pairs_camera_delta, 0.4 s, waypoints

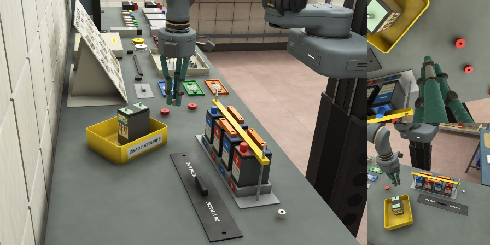R -26 -64 1184, -5 89 45, -71 -34 62, 14. Camera 561, 4 -89 -45

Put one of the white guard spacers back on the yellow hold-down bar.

position x=+112 y=-58 z=-85 rotation rx=+0.2 ry=+0.3 rz=-0.5 grip=-5
